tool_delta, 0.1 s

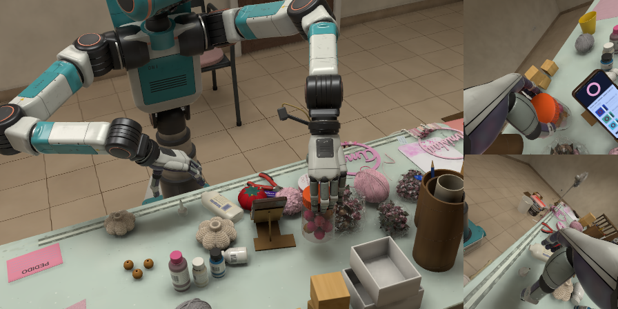R -199 780 957, 0 100 1, 89 0 47, 93, tips 15 -9 122, 21 102 119, 4 104 123, -13 104 120, -28 100 99. L 129 703 798, 0 100 6, 7 -6 100, 59, tips 15 -10 123, 22 -83 123, 4 -85 123, -12 -78 120, -28 -77 107. Camera 876, -5 59 81, 100 8 0

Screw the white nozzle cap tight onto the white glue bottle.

R499499509500500499500t500500500i500500500m500500500l500501501 L501500500500500500485t500468490i499525497m500514497r500504499l500500500
